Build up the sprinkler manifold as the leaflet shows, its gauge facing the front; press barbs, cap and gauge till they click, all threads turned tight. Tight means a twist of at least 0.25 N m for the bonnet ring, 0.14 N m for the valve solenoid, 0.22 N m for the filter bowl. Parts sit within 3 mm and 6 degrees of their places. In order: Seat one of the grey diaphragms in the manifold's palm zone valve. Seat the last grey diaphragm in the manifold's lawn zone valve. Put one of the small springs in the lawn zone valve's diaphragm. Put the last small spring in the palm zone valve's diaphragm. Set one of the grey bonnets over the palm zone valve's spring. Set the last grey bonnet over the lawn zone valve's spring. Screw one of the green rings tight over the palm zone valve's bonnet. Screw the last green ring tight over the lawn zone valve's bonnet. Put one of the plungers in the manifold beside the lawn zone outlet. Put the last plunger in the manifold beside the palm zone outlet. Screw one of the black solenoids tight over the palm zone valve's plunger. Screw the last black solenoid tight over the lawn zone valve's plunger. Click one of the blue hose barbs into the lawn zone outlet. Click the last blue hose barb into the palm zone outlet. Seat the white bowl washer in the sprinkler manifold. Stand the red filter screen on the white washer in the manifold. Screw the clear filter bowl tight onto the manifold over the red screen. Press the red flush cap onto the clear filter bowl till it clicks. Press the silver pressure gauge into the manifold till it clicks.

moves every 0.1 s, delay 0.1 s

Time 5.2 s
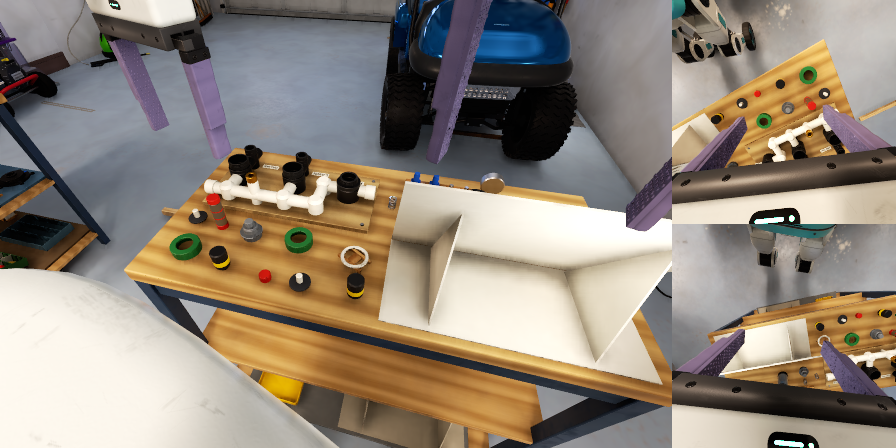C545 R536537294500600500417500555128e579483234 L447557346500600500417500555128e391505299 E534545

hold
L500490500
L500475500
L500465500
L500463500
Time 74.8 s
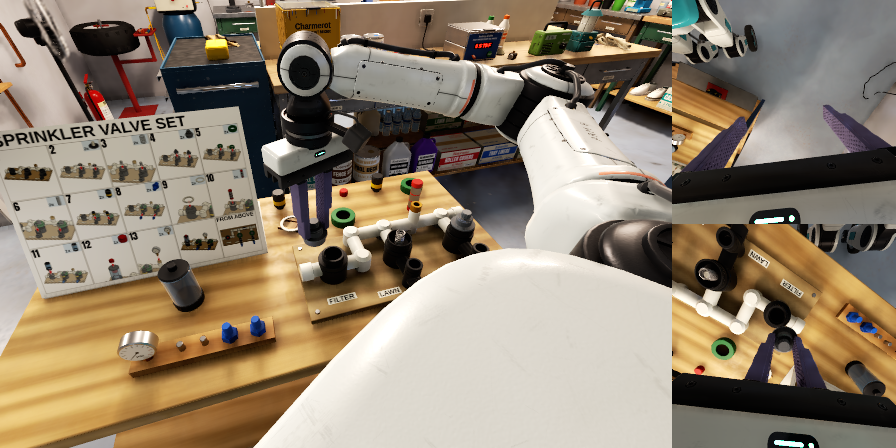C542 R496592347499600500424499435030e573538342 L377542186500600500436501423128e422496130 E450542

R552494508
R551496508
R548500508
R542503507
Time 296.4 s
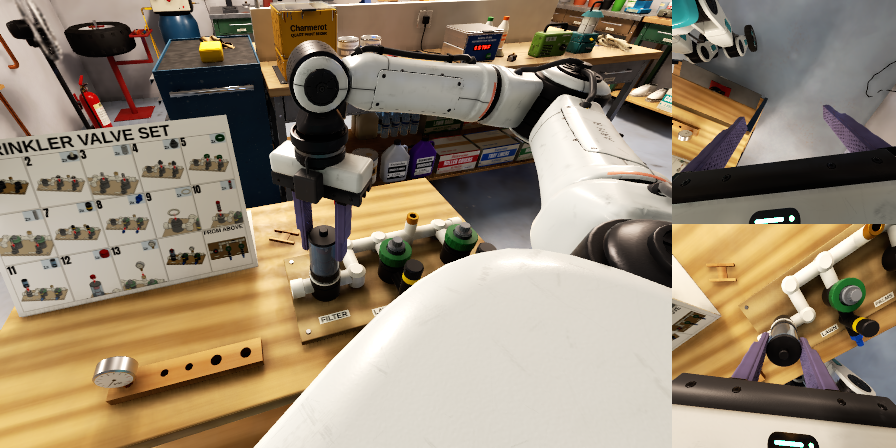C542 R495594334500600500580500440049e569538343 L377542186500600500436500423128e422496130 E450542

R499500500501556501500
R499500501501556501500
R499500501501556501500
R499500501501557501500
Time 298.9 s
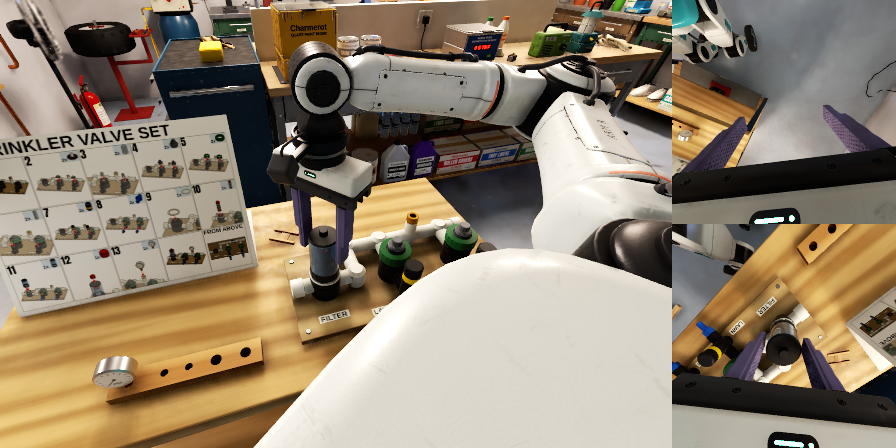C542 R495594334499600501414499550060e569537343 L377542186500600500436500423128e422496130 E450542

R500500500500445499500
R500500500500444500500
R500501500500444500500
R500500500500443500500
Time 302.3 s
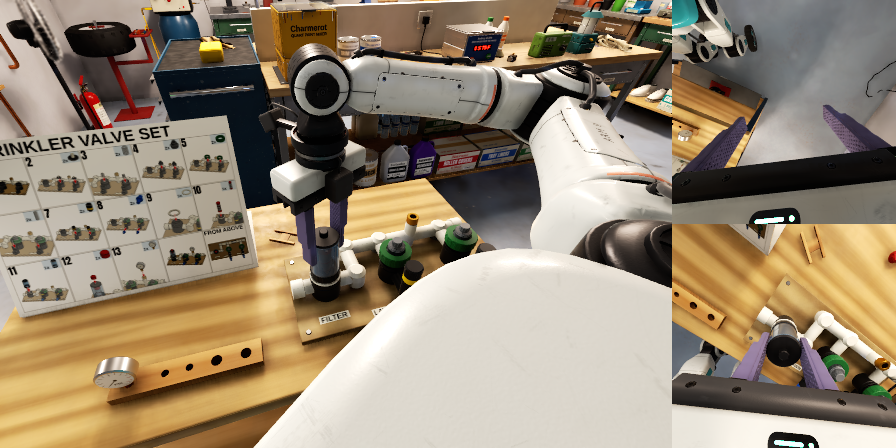C542 R495595334500600500585500553049e569538343 L377542186500600500436500423128e422496130 E450542

R500500500500557500500
R500500500500556500500e500497499
R500500500500556500500
R500500500500557500500
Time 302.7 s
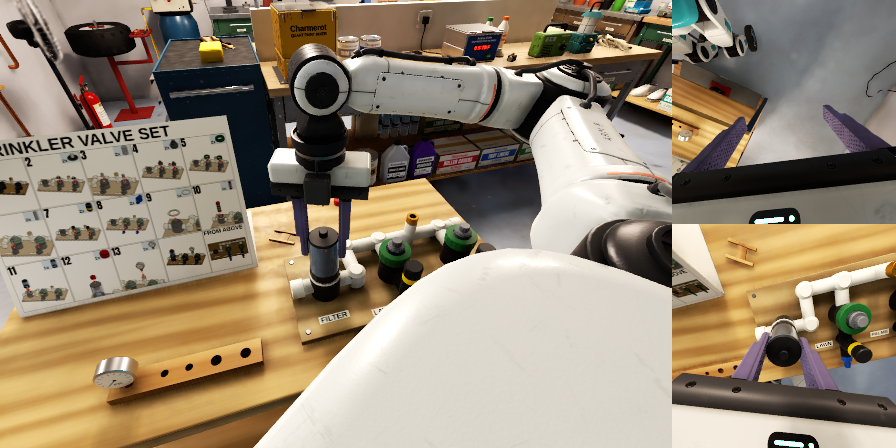C542 R495595334500600500595500470049e569538343 L377542186500600500436500423128e422496130 E450542

R500500500500557501500
R499500500500556501500
R499500500500556501500e500498499
R499500500500556501500
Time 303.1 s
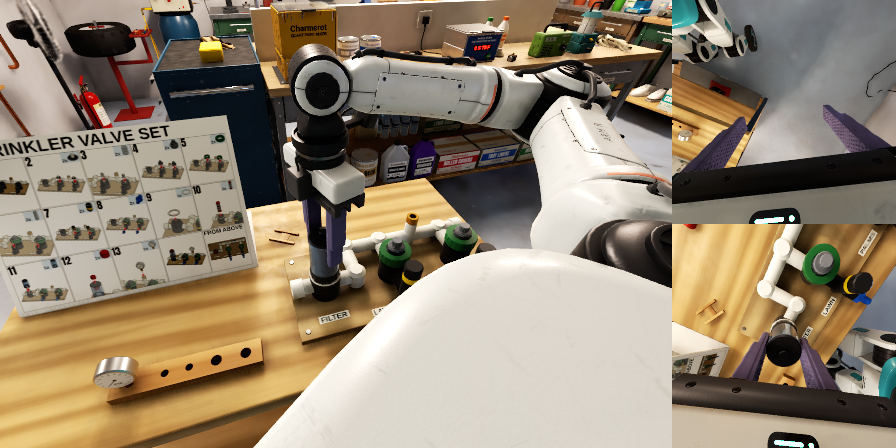C542 R495595334500600500549500413049e569538343 L377542186500600500436500423128e422496130 E450542

R499500500500556501500
R499500501500557501500
R499500501500557501500
R499500501501556501500e500497499
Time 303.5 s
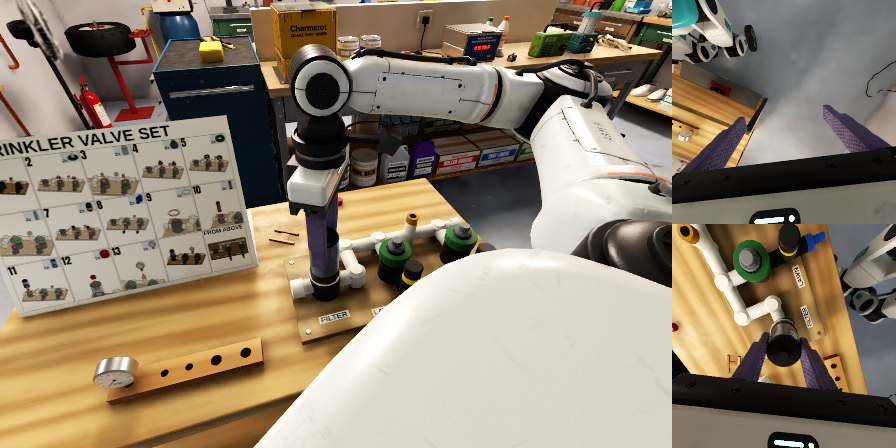C542 R495595334500600500455500411049e569538343 L377542186500600500436500423128e422496130 E450542

R499500501501556501500
R499500501501557501500
R499500502501557500500
R499500502501556500500
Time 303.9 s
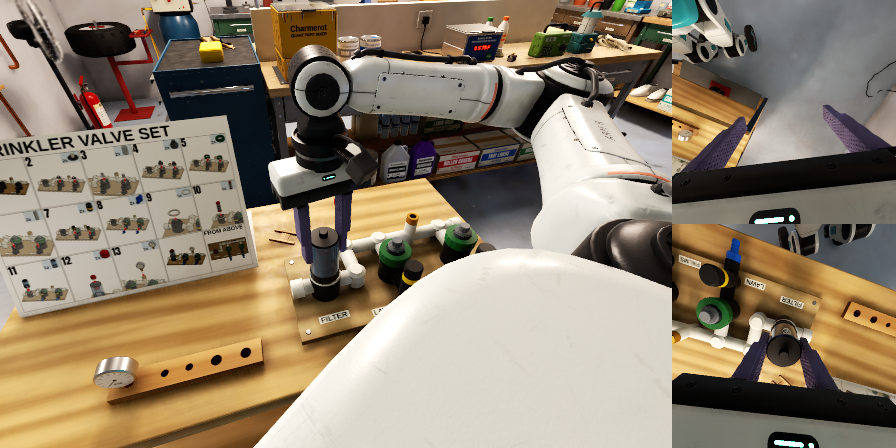C542 R495595334500600500403500476049e569537343 L377542186500600500436500423128e422496130 E450542

R500500502501556500500e501496499
R500500502501557500500
R500500501500547500500
R500500500500525501500
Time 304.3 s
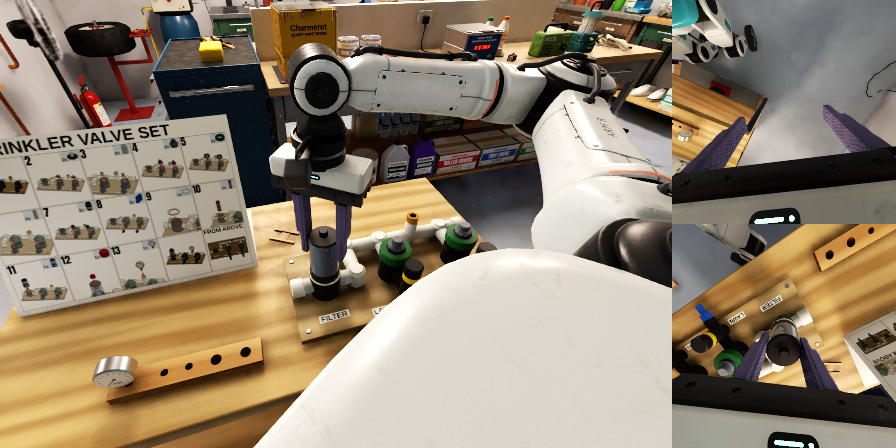C542 R495594334500600501410500543049e569536343 L377542186500600500436500423128e422496130 E450542

hold
hold
hold
R500500501500504500511
hold
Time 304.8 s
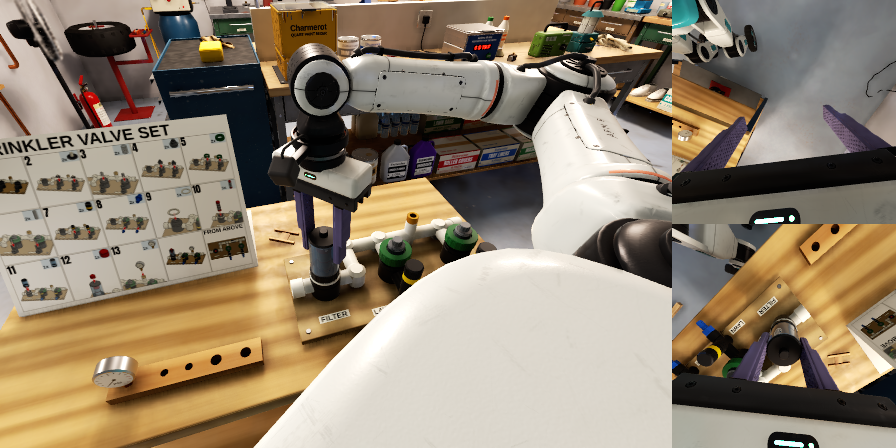C542 R495594334500600501415500553049e569536343 L377542186500600500436500423128e422496130 E450542

hold
hold
R500492499
R500478499
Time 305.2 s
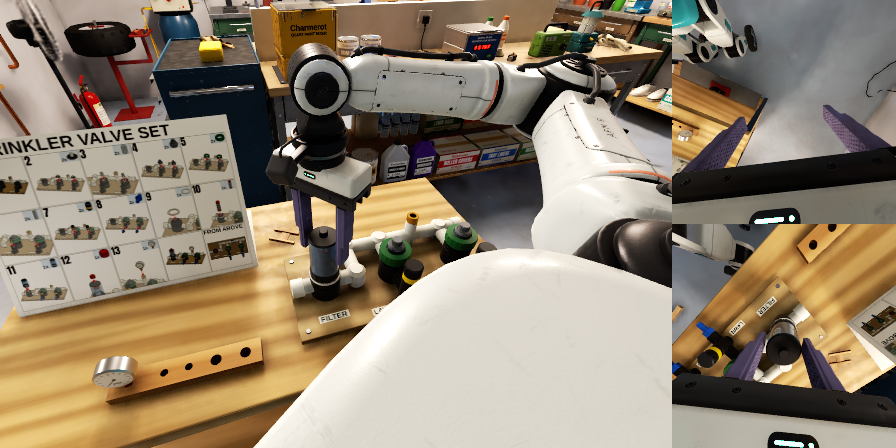C542 R495594334500600501417500556060e569536343 L377542186500600500436500423128e422496130 E450542

R500470500
R500471500
R501477504
R505485513
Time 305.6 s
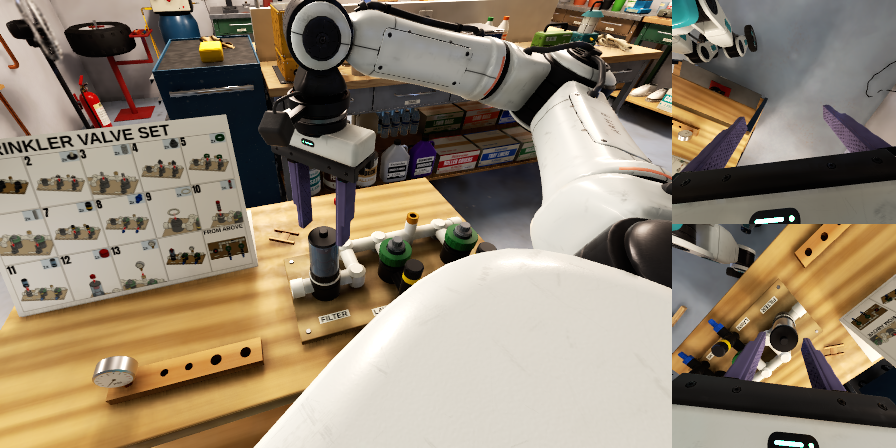C542 R495581335500600501417499556060e567533344 L377542186500600500436500423128e422496130 E450542

R508491525
R511496539
R512502548
R510507552
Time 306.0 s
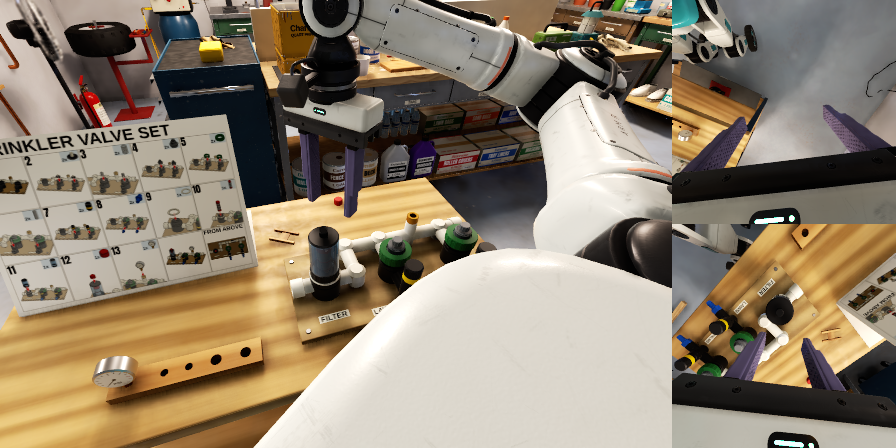C542 R499579351500600500417500556060e571534343 L377542186500600500436500423128e422496130 E450542

R509512552
R507516552e497500501
R504521551
R502523550
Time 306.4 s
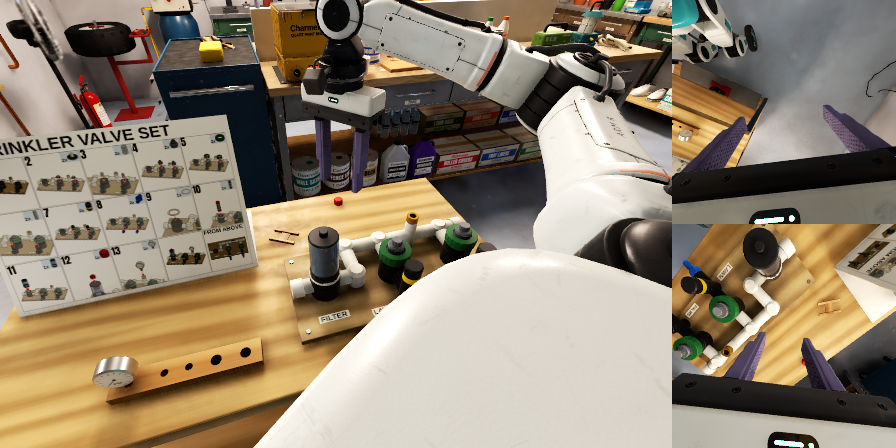C542 R502584371500600499417500556060e570535343 L377542186500600500436500423128e422496130 E450542

R500527548
R499529547
R497532544
R496533539
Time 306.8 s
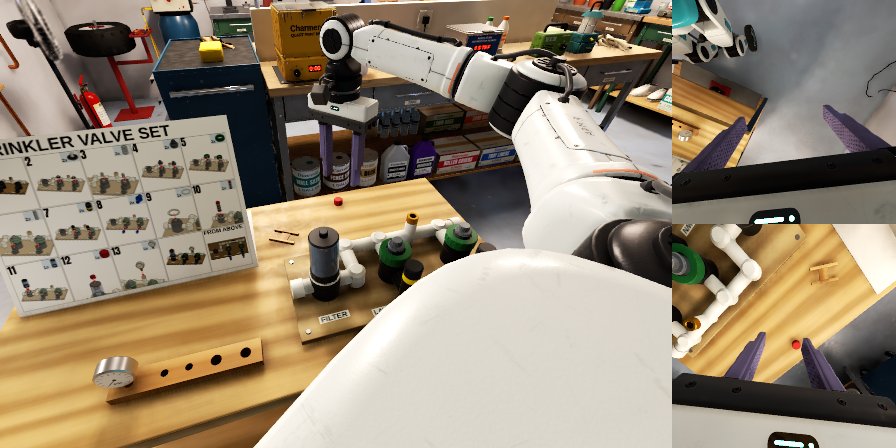C542 R502596391500600499417501556060e562537345 L377542186500600500436500423128e422496130 E450542

R496530532
R497526523
R498518513
R498508505
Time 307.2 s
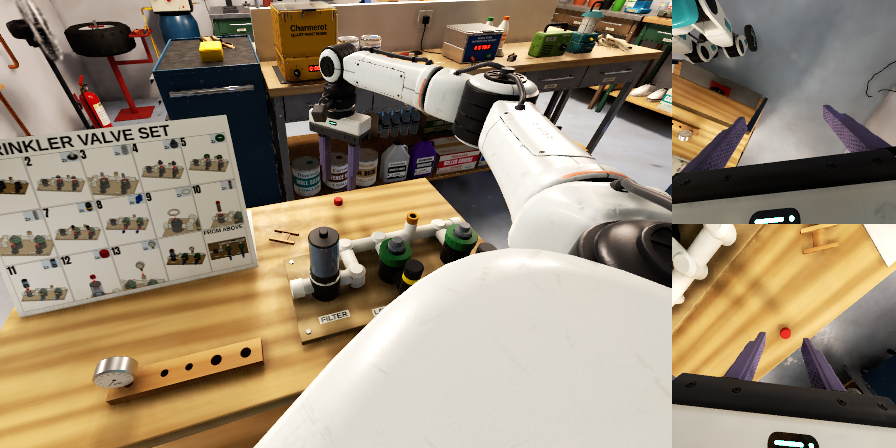C542 R501609403500600499417501556060e552540347 L377542186500600500436500423128e422496130 E450542

hold
hold
R500500500
R500508500500500500480
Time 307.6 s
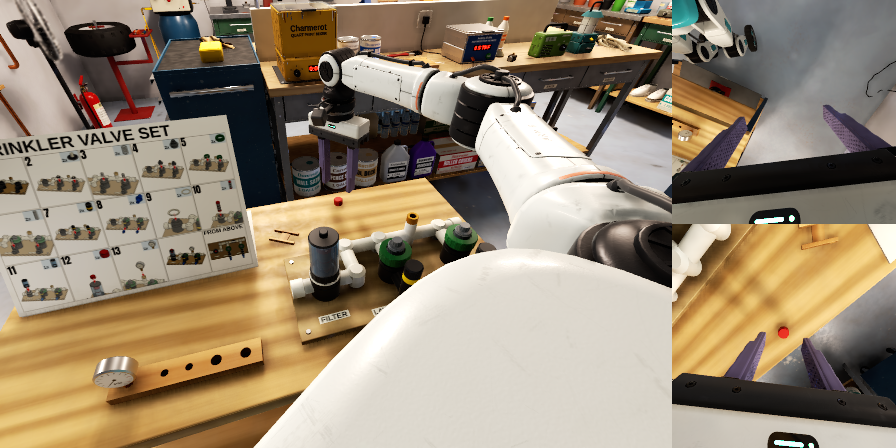C542 R501609404500600500417500556060e550541348 L377542186500600500436500423128e422496130 E450542

R500522500
R499530500e499507499
R499529500
R500519500
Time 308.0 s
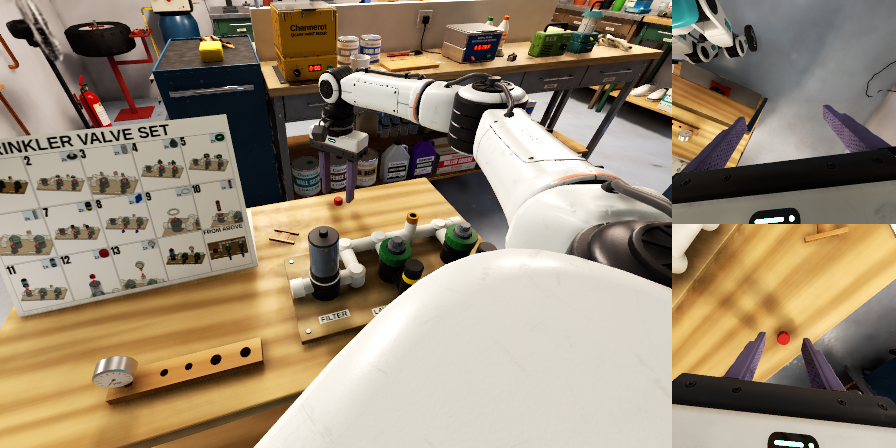C542 R501619404500600500417500556060e550543347 L377542186500600500436500423128e422496130 E450542

R500508500
R500501500
hold
hold
hold
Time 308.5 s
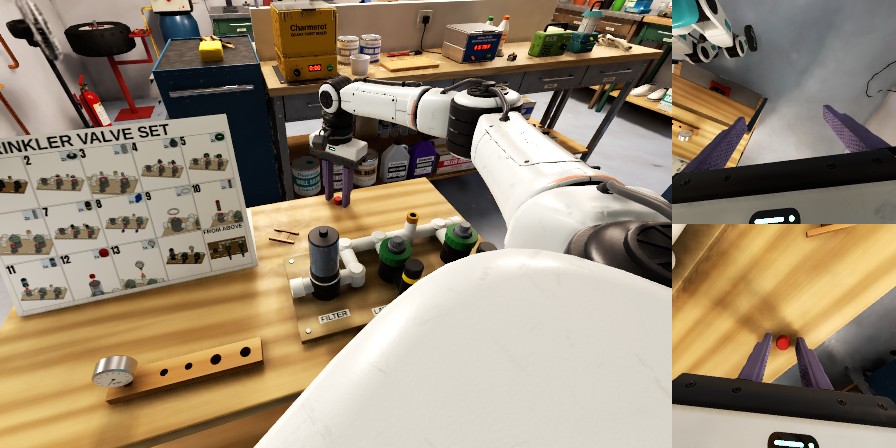C542 R501622404500600500417500556040e549545347 L377542186500600500436500423128e422496130 E450542

hold
R500500500500500500460
hold
hold
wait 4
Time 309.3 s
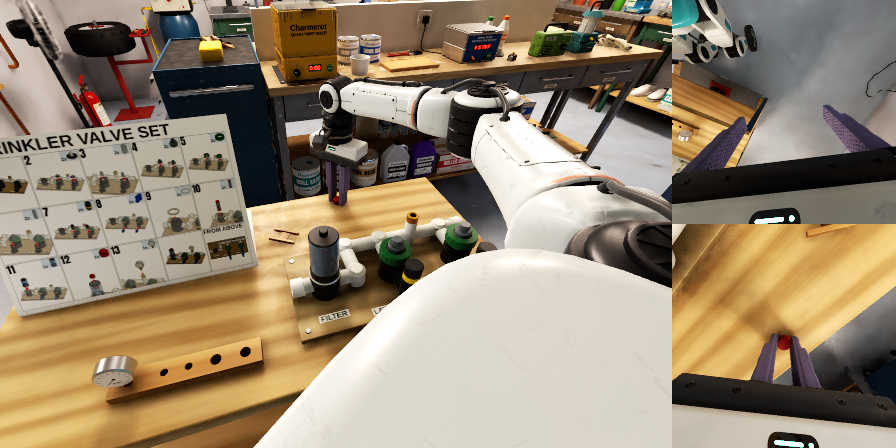C542 R501622404500600500417500556021e549545347 L377542186500600500436500423128e422496130 E450542

hold
R500495499
R500487498
R499478494
R497470487
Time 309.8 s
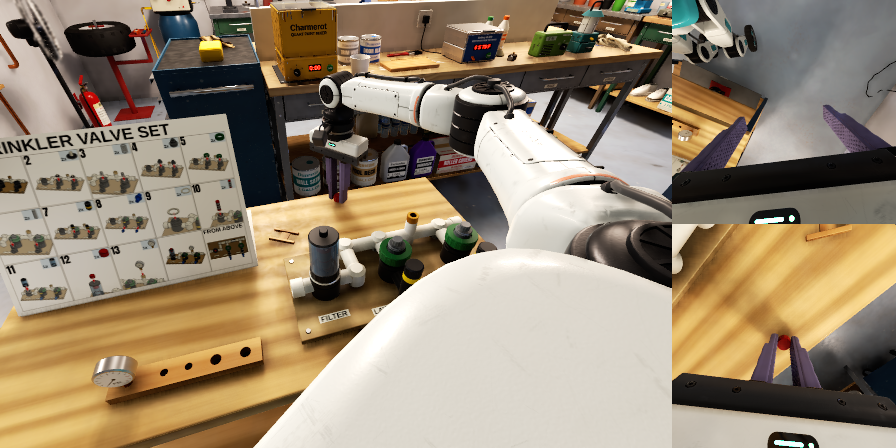C542 R500617403500600501417500556021e551543347 L377542186500600500436500423128e422496130 E450542

R497465480
R497463474
R496463469
R496464466
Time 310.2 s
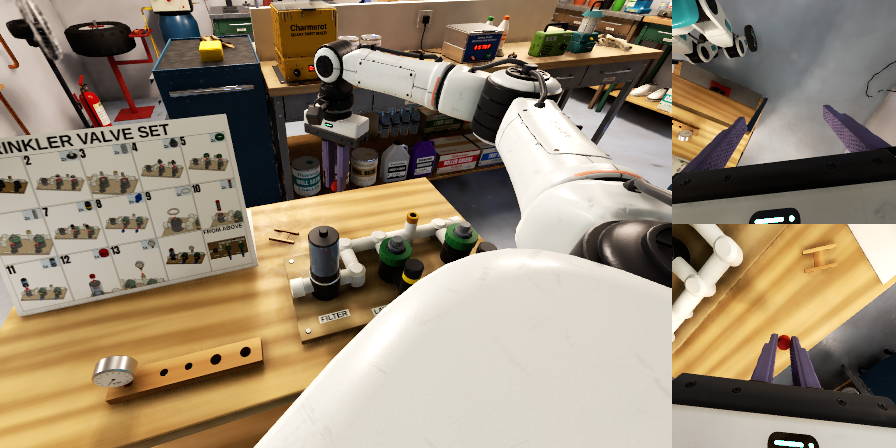C542 R499603394500600501417499556021e557539347 L377542186500600500436500423128e422496130 E450542

R497467464
R497470462e513491496
R496472459e509490497
R496475457
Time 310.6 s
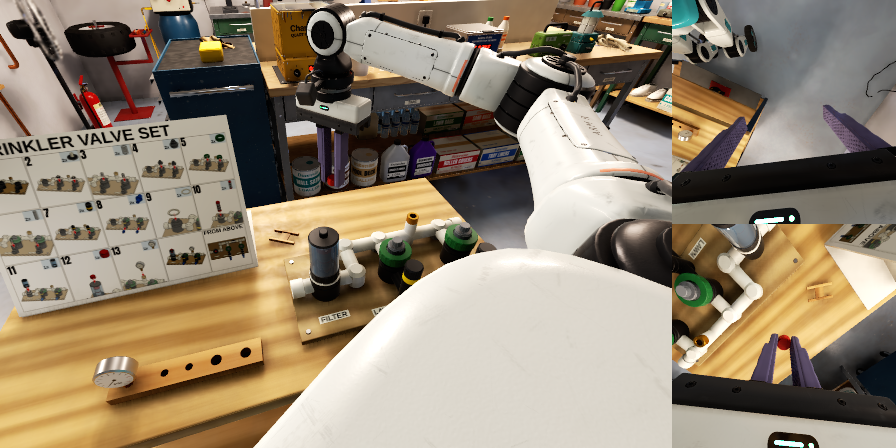C542 R498589378500600502417499556021e564536345 L377542186500600500436500423128e422496130 E450542

R496478456
R496480455
R497484453
R497488451
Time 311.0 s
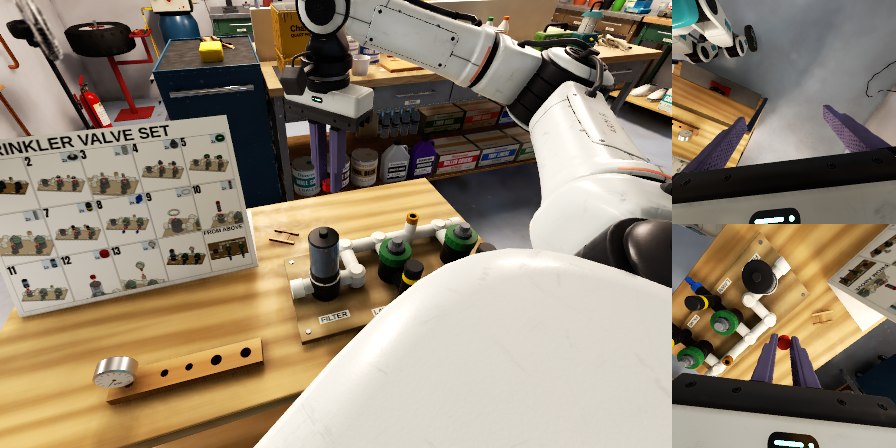C542 R496578355500600502417499556021e567533344 L377542186500600500436500423128e422496130 E450542

R497493453
R498498457
R498502465
R498506476
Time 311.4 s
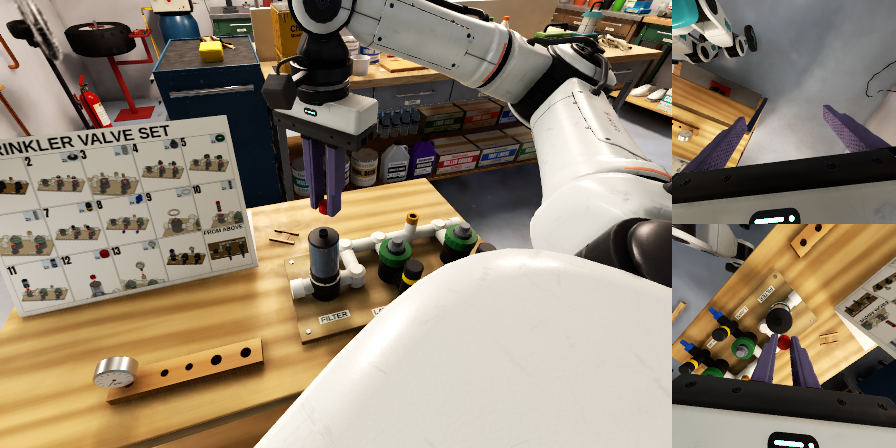C542 R496577339500600502417499556021e567533344 L377542186500600500436500423128e422496130 E450542

R499506486
R499503494
hold
hold
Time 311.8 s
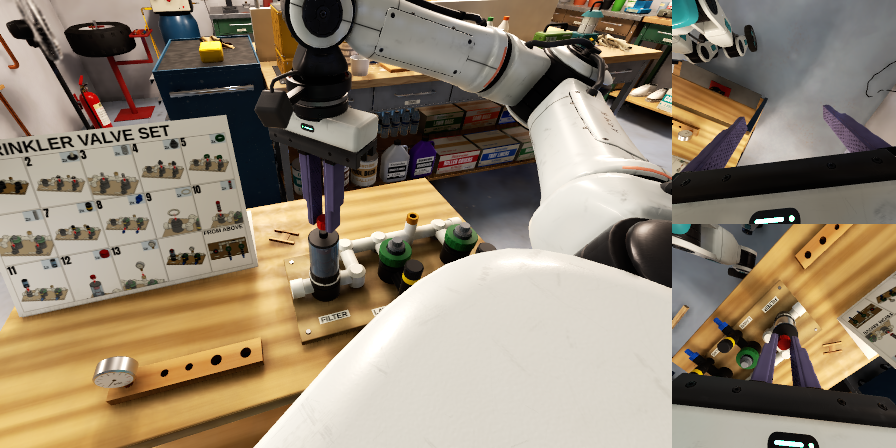C542 R495578334500600501417500556021e566533344 L377542186500600500436500423128e422496130 E450542

hold
R500505501499500501500
R499510501
R499512501
R499511500
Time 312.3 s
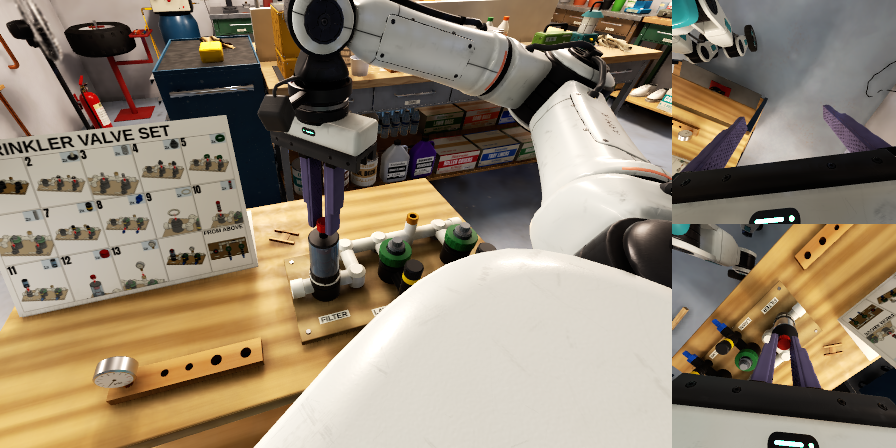C542 R495581334499600500417500556021e567534344 L377542186500600500436500423128e422496130 E450542

R500507500
hold
R500500500
hold
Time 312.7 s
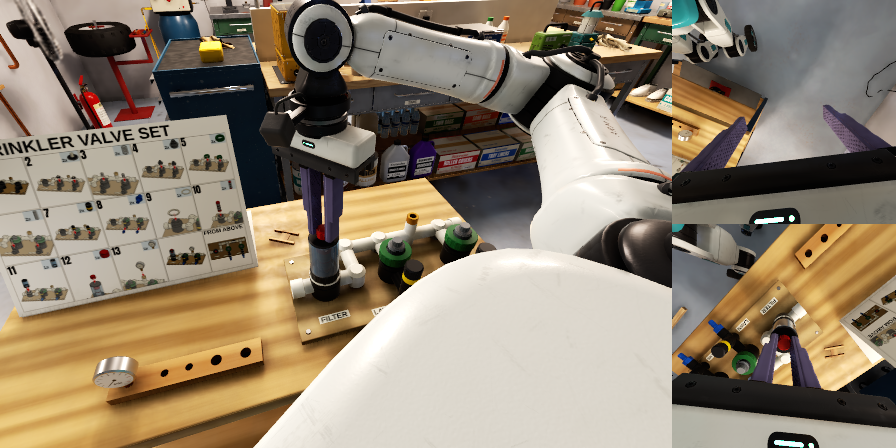C542 R495584334499600500417500556021e568535344 L377542186500600500436500423128e422496130 E450542

R500500500
R500503500
R500506500
R500508500
R500510500
R500511500
